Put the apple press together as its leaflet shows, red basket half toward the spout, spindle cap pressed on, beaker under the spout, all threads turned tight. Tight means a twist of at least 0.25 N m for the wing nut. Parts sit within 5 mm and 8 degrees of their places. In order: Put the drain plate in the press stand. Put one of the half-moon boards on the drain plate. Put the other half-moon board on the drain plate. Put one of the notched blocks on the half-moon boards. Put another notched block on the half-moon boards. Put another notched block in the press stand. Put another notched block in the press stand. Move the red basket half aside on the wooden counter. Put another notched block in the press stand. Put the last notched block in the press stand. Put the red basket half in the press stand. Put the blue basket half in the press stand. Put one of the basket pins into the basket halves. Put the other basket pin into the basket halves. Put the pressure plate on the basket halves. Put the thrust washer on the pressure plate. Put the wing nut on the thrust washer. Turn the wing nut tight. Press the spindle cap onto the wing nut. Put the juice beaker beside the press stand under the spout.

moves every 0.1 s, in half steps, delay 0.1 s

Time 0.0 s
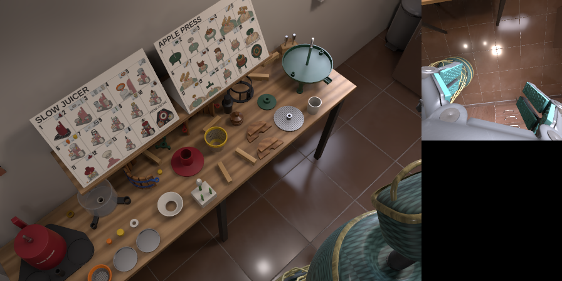C560 R689791448501600500596499527112e621659383

hold
B504500506
B516500520
R495500504 B529501537
R491504511 B539502551
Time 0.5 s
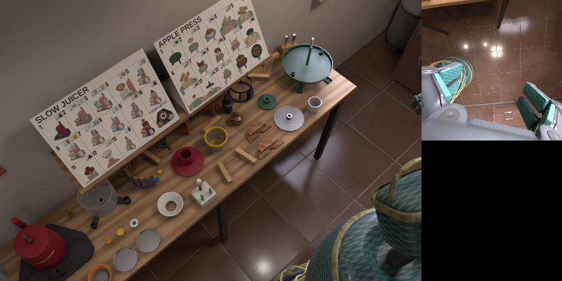C560 R678791458500600501594500533112e613659390

B545502558
B546502557
B540502551
B530501538
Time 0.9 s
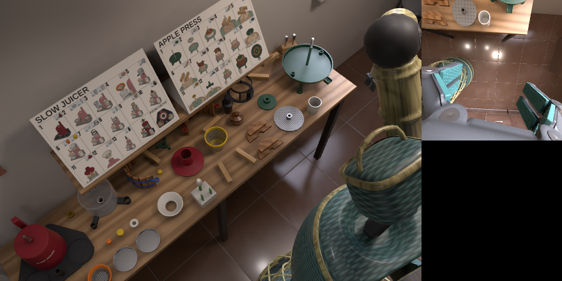C560 R642791487501600500588499548112e590659408

B516501520
hold
R510496491
hold
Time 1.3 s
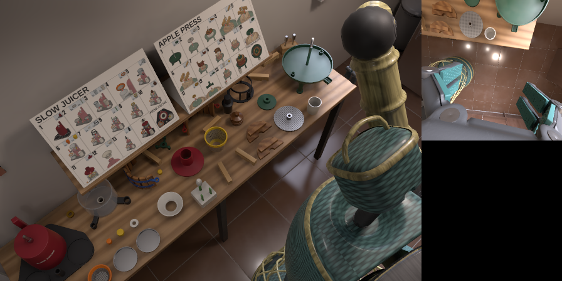C560 R634791491501600501586499551112e585659411

hold
hold
hold
B500500500
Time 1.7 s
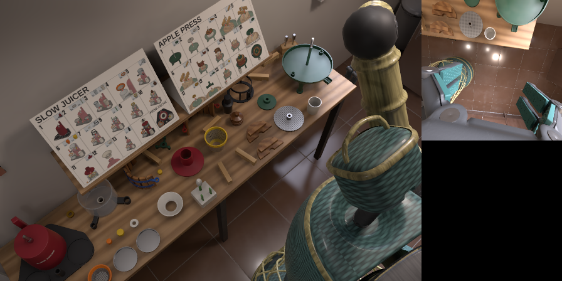C560 R634791491501600500586499551112e585659412

hold
R498504501
R498508499498498501500
R499510496496496501500
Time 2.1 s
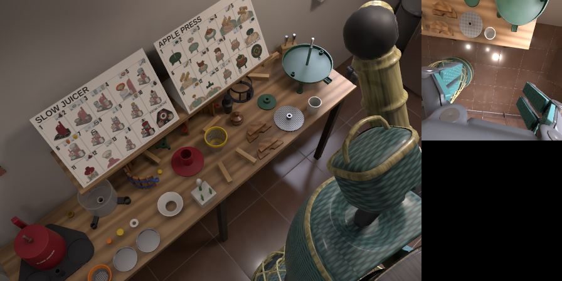C560 R634792491500600500585500552112e585659412

R497514497496496501500e518498512
R495518497494494502500e525496514
R495520495492492502500e526498518
R495524495492492502500e529500521
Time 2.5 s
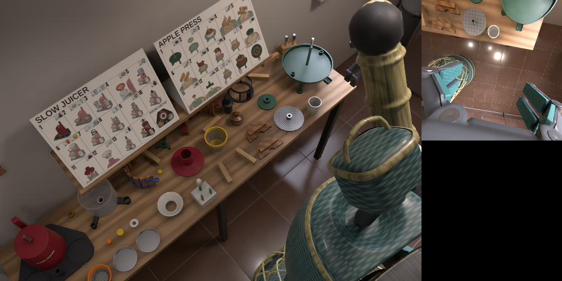C560 R633796491499600495583503556112e590659416

R494528493492490502500e532500525
R492532492491490505500e537500527
R490532492491488505500e541502530
R488534493491486505500e546502531
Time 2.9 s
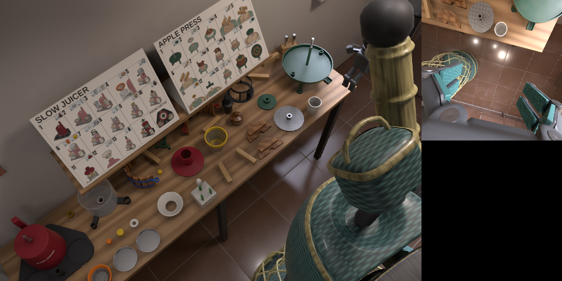C560 R632803489498599488578509562112e597659421

R487536491491486507500e549504534
R485538492489484507500e551506536
R483538490489484507500e556508537
R481538491492482508500e560510536
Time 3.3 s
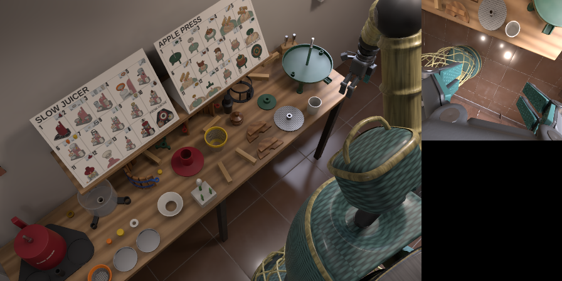C560 R628811488495598480570518570112e609661429

R479538491492482510500e564512536
R476538490492482510500e567516540
R473538491492480510500e569518539
R471536493493478512500e571520539
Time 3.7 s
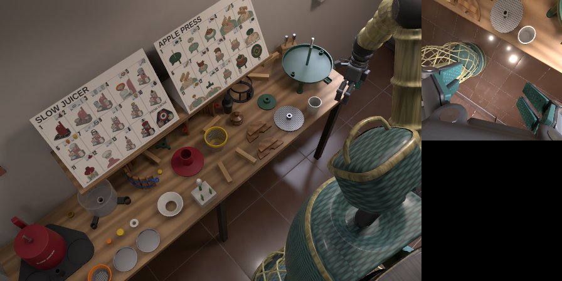C560 R623821486491596472555528579112e622664437

R469532494495478514500e572524536
R467530494496480516500e576524535
R466528497498480515500e576528535
R465526499500480516500e577532533
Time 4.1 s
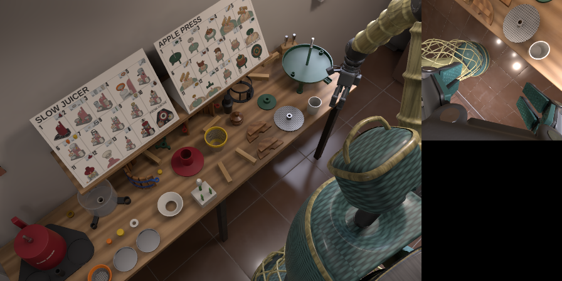C560 R616827485486594468540535585112e638669446

R465524499500480516500e579534530
R463520500501480518500e578538528
R461516502503480520500e578540526
R460512505505482519500e577540524
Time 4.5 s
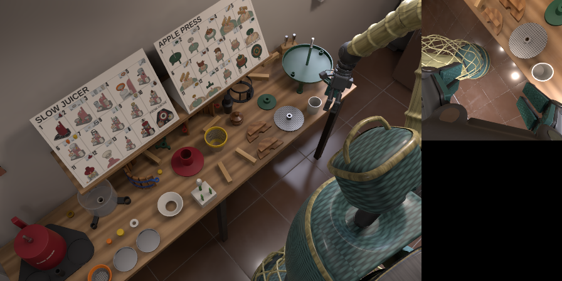C560 R608832485479592466521538590112e654677452

R460510507507484519500e576542521
R463506510507484519500e574546519
R463502510507484519500e573548517
R464500512509486518500e570548514
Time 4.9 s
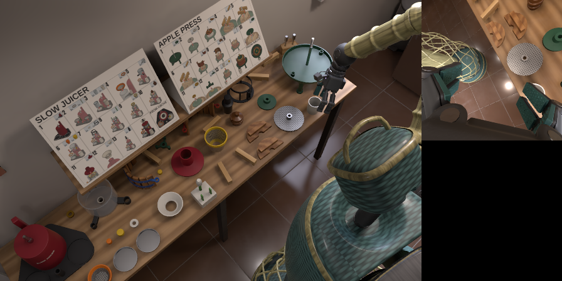C560 R600834487471590467504535593112e670687456

R464498514511488518500e567550511
R467494515511490518500e567550509
R470490519511490518500e562548508
R472490520511490518500e558548507
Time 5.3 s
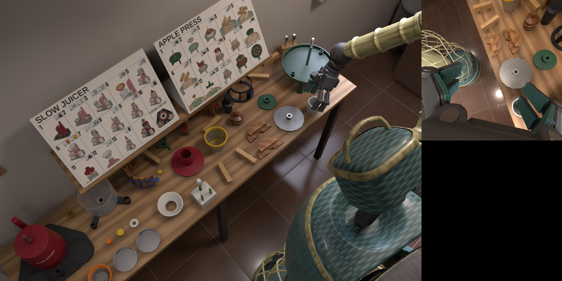C560 R593833491462588471491527596112e684697458

R472488520511492518500e555548504
R474486520511494518500e552546500
R478484518512496515500e549544499
R482484517512496513500e545542498
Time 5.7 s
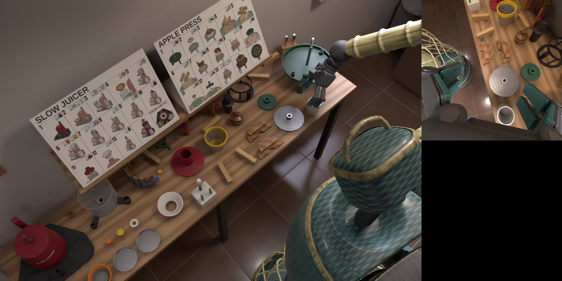C560 R587830496452585477482516597112e694707459

R484484519510496514500e541542499
R486484518509496512500e537538498
R488484518509498510500e532534497
R490484515509498510500e530530496
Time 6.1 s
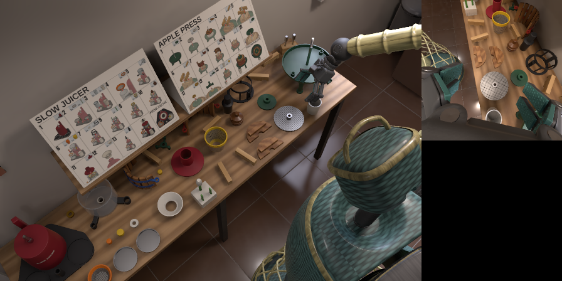C560 R584827500447582481479509597112e702715459

R491486513508498508500e526526495
R493488512508500506500e522524496
R494490510506500507500
R496492507504500505500
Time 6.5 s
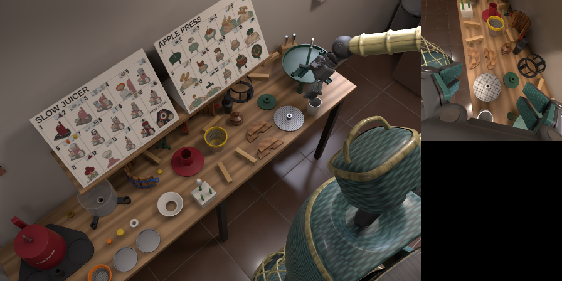C560 R583824503442580485477502597112e707721458

R497494505503500503500
R499496502
R498498501
hold
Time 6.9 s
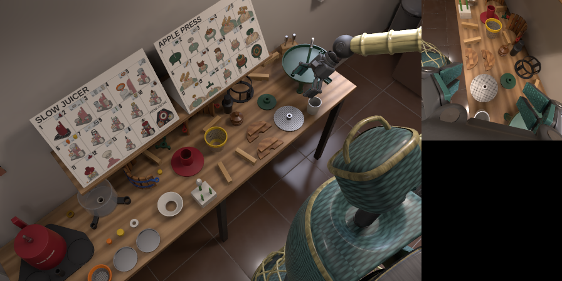C560 R582824504441580486477500597112e708721457

hold
hold
hold
R499498498
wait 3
R499502498e504508499
R499512498e504518499
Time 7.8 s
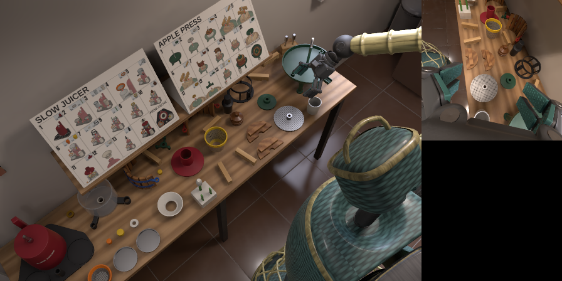C560 R582824504441580486477500597112e708722457

R498526499e502528499
R498536499e500538500
R499546498e501546502
R500552500e499546504
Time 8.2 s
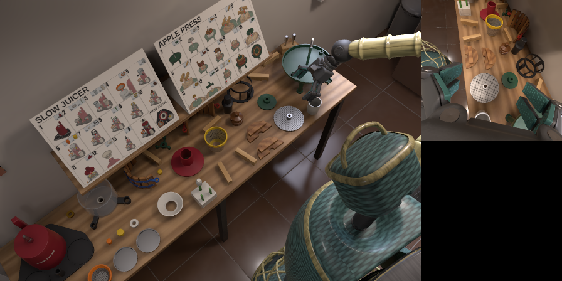C560 R582832503441580486477500597112e708730458

R500546500e499542502
R498540499e500540500
R498538499e500540500
R499540498e500540500
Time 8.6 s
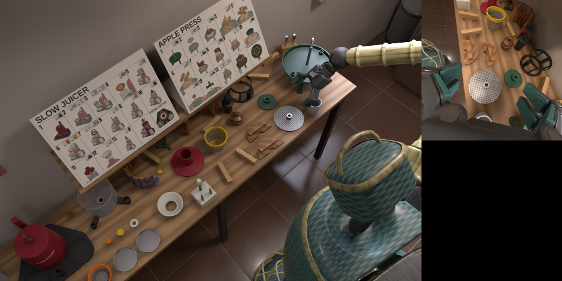C560 R582843504441580486477500597112e708739458

R500538500e501540498
R500540500e501542498
R499542498e500544500
R498542499e500542500
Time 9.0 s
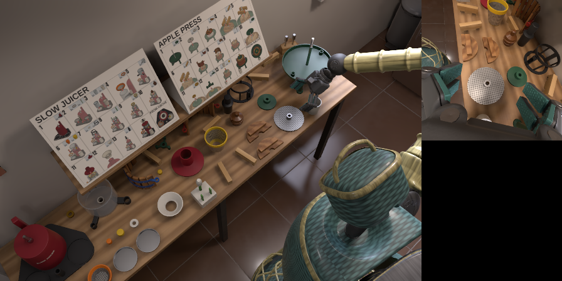C560 R582852503441580486477500597112e708748458

R498542499e500542500
R500540500e502542499
R500536500e502540499
R499530498e501536498
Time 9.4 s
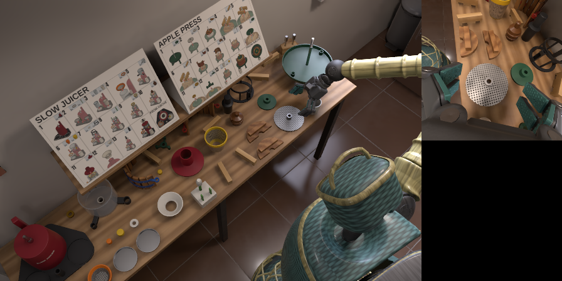C560 R582860504441580486477500597112e708757458

R499518498e503526495
Re501510498
hold
hold
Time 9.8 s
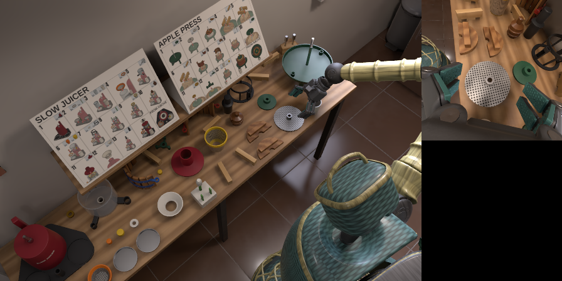C560 R582862503441580486477500597112e708761457

hold
hold
R489520497500500500460
R478540494502500499460
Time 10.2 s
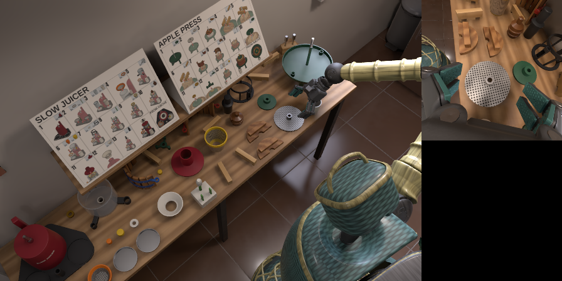C560 R582864503441580486477500597108e707761458

R473552493502500499460
R475550492501500502460
R482540495501500502472
R489530497
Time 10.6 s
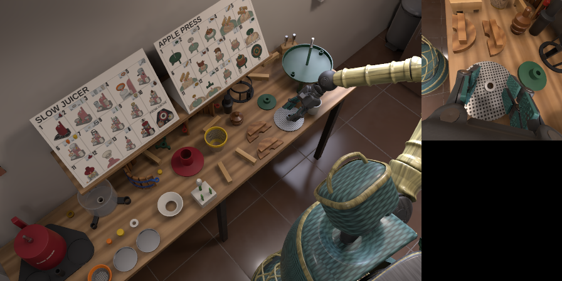C560 R577874502441579486477500597039e701763464

R493516498
hold
hold
R499500498500500500469
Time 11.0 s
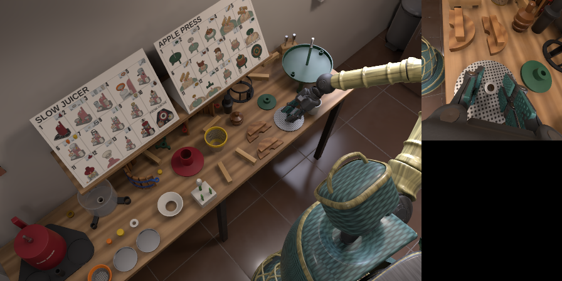C560 R576876502441579486477499597040e700764465

R499500498
hold
hold
hold
hold
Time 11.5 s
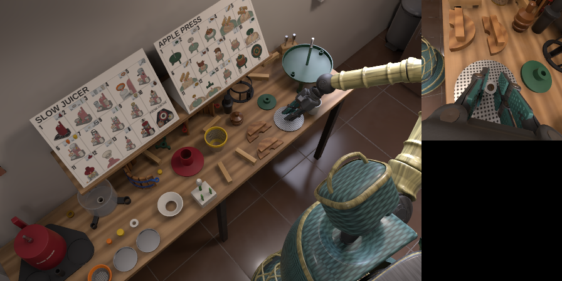C560 R576877502441579487477499597022e700764465

R499478498
R498456501500502500500
R497434505500512500500
R497420511499522498500
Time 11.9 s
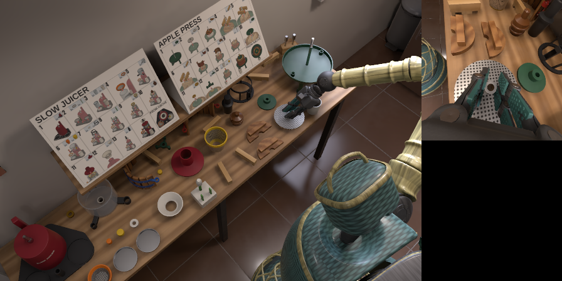C560 R576868502440579489481499598022e701759462

R498410521499534498500
R500412531500546500500
R512426544500550500500
R527444555498548499500
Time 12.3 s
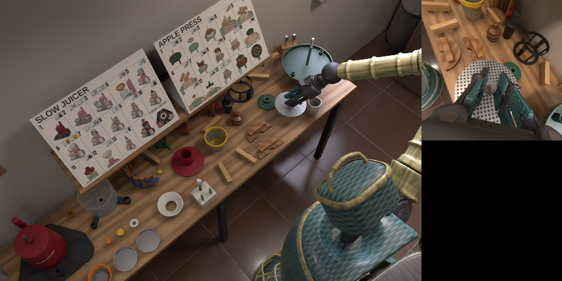C560 R577850509440579508513500599022e697739452

R540464562498546499500
R544478563500540500500
R537486550502530499500
R524492533501520498500
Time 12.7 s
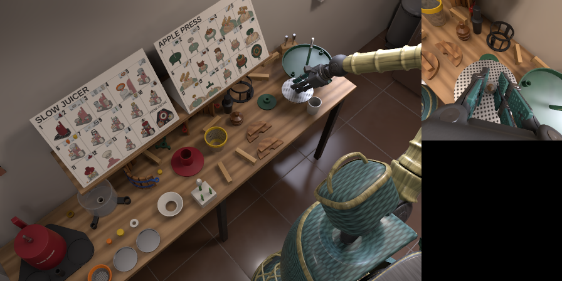C560 R586844522444579525541500591022e691727445

R512498515499510498500
hold
hold
hold
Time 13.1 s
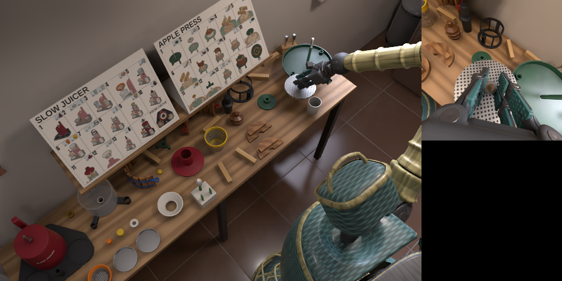C560 R587844524446580527545500589022e689725445

R498498499
hold
hold
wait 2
R494480510500496500500
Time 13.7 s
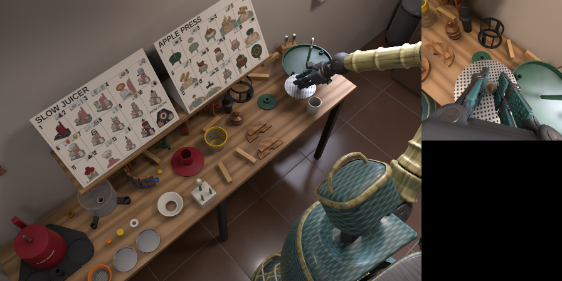C560 R587844524446580527545500589022e689725445

R492462523500490500500
R491444536500484500500
R489430544502480501500
R487422551502478501500
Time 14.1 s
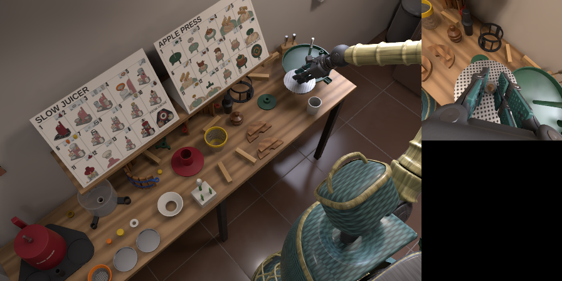C560 R585833532444580521535500594022e694730446

R488420553501478502500
R488418553501476502500
R490420555502478501500
R499424558502484501500
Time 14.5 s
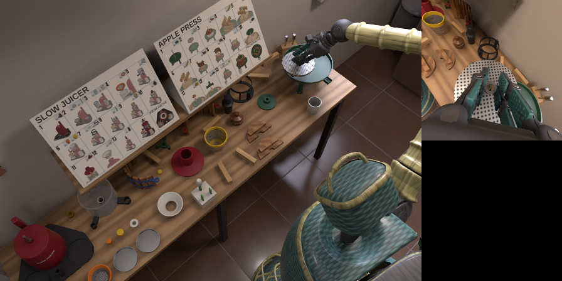C560 R583818542441580512519500598022e695737452

R513432563501490502500
R537452567501500504500
R557474565503512503500
R565494555502520501500
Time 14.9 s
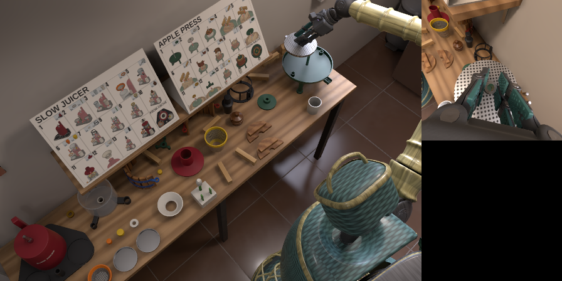C560 R588805556439579510515500599022e695740455

R561506541502524499500
R547510527500520500500
R531506514500514500500
R514502506
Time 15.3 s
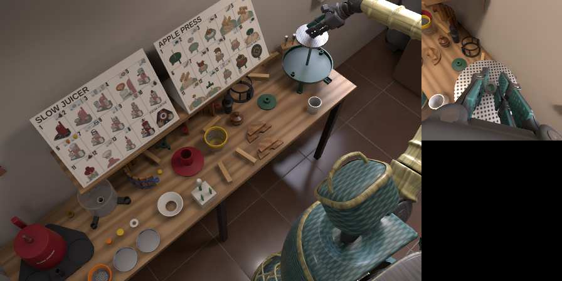C560 R601807565440578519530500596022e698741453

R504502501
hold
hold
hold
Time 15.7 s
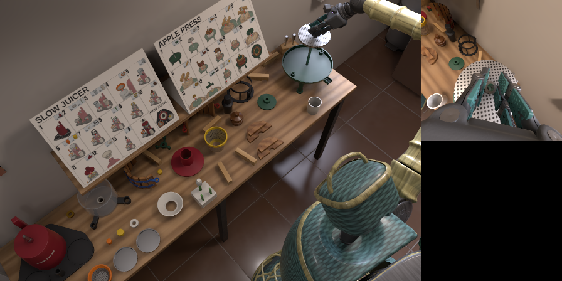C560 R602807565441578520531499595022e698741453

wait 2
R497502497
R497506497502502499500
R498508499
R499506496499500498500
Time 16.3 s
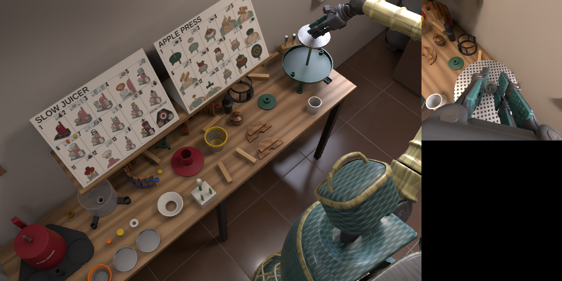C560 R602809565441578521532498595022e698741453

R499506496
R498506499
R498506499
R499506498
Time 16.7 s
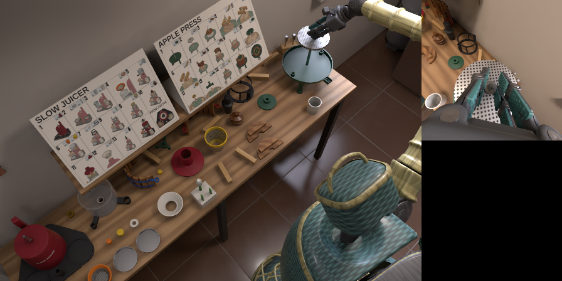C560 R601811565442579520532499595022e697741453

R499506498
R499504498
hold
hold
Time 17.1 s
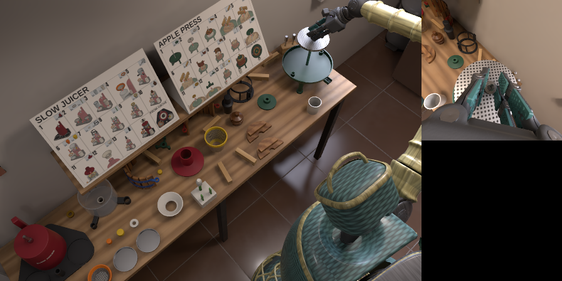C560 R602812565442579520532499595022e698741454

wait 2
R499500498
R499518498
R499540498
R500556500
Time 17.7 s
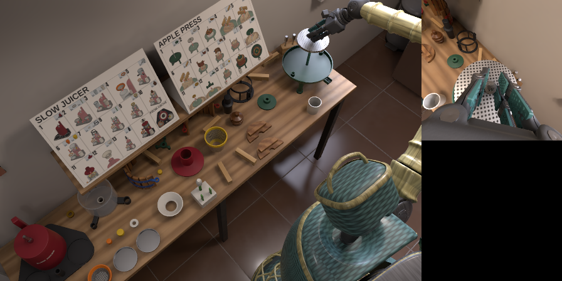C560 R601818565442579520532499595022e698743455

R500564500
R499566498
R499566498
R499564498
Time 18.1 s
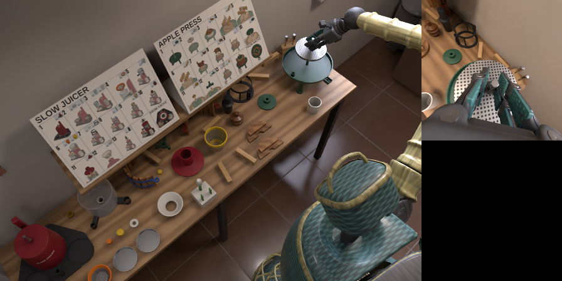C560 R601832565442579520532499595022e698748458

R499564498
R499564498
R499562498
R501550498
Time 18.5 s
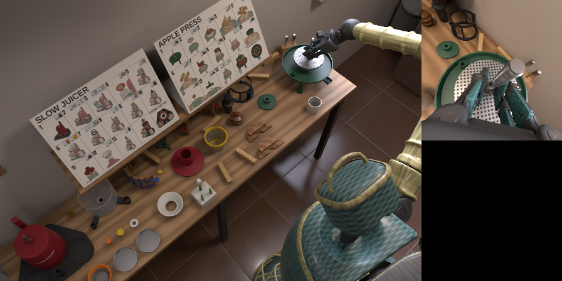C560 R601846565442579520532499595022e698754462

R501536498
R501518498
R500504500
hold
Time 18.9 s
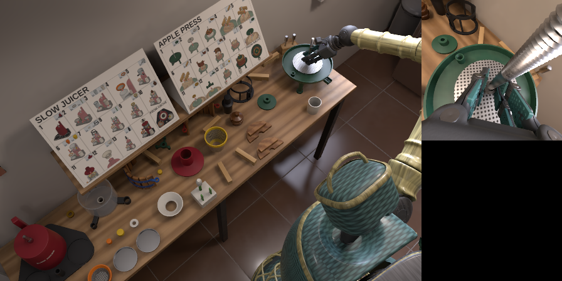C560 R601852565442579520532499595022e698757463

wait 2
R499502498
R499506498
R499508498
R501506498
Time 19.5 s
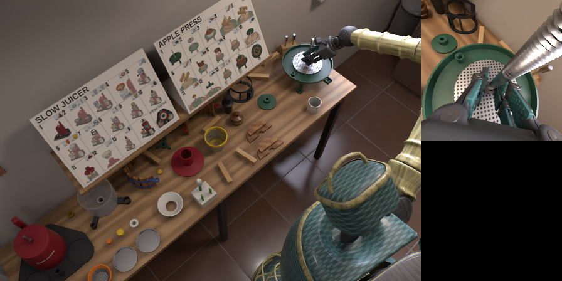C560 R601853565442579520532499595022e698758464

R501506498
R499498498
hold
hold
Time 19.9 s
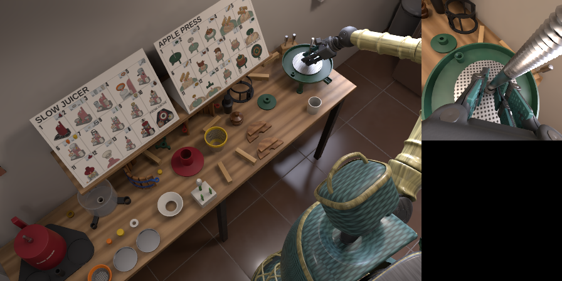C560 R601853565442579520532499595022e698758463

hold
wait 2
R500498500500500500518
hold
hold
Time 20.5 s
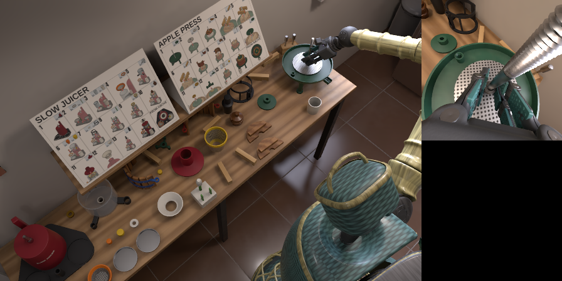C560 R602853565442579520532499595036e698758464

hold
hold
R511492493
R528480488
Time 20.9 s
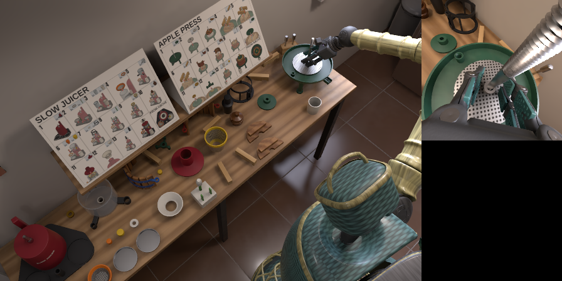C560 R603853565442579520532499595040e699758463

R541470485
R545466483
R540474464499494498500
R531482440498486494500
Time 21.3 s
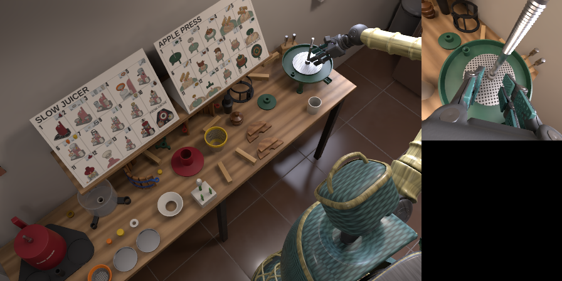C560 R612847560442579520530499595040e708756455

R518490416497478490500
R504496401497472488512
R475502401499470488500
R445506411499470488500
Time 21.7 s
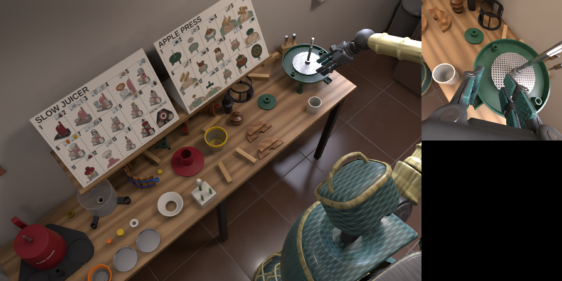C560 R613846540445583509512498599052e713752448

R422510426496470486500
R410512438497472488500
R407512442499474490500
R410510444501474489500
